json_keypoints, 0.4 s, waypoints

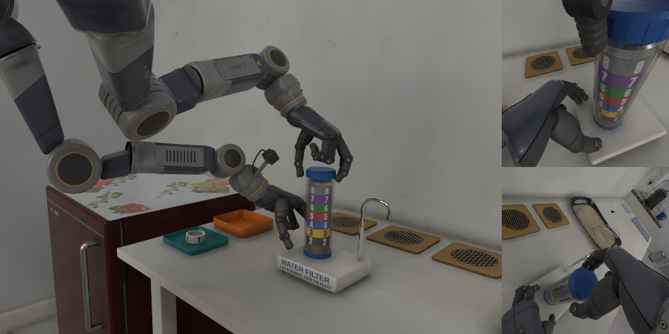R 593 -86 214, -1 1 -100, 44 -90 -1, 64, tips 15 7 124, 23 86 126, 7 86 126, -10 40 66, -21 39 59. L 594 -45 60, -1 -54 -84, -100 0 1, 72, tips 15 -3 124, 24 -90 125, 6 -91 125, -10 -40 66, -21 -39 60. Base. Camera -76 -592 388, 67 72 -19, 73 -68 1
{"right": {"points": [594.0, -86.4, 333.7, 574.5, -47.7, 214.1, 611.6, -123.6, 213.3], "thumb": [14.9, 6.8, 124.4], "index": [23.5, 86.2, 125.5], "middle": [6.6, 86.2, 125.6], "ring": [-9.6, 39.9, 66.2], "little": [-21.3, 38.7, 59.4]}, "left": {"points": [594.8, 20.2, 160.6, 547.5, -44.7, 60.2, 639.7, -44.9, 59.2], "thumb": [15.0, -3.3, 124.3], "index": [23.6, -90.1, 125.4], "middle": [6.0, -90.9, 125.2], "ring": [-10.2, -40.3, 65.7], "little": [-21.0, -39.0, 59.7]}, "base": [0.0, 0.0, 0.000]}

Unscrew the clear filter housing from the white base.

{"right": {"points": [594.3, -87.3, 334.9, 589.7, -51.1, 214.9, 597.7, -123.5, 214.9], "thumb": [14.9, 13.2, 124.4], "index": [23.5, 79.5, 125.5], "middle": [6.6, 79.3, 125.6], "ring": [-9.6, 39.7, 65.5], "little": [-21.1, 38.7, 59.4]}, "left": {"points": [594.7, 19.9, 160.6, 547.2, -45.0, 60.2, 639.6, -45.2, 59.2], "thumb": [15.1, -3.3, 124.3], "index": [23.8, -90.6, 125.4], "middle": [6.1, -91.5, 125.5], "ring": [-10.3, -40.3, 65.4], "little": [-20.6, -39.1, 59.9]}, "base": [-0.2, 0.0, 0.000]}
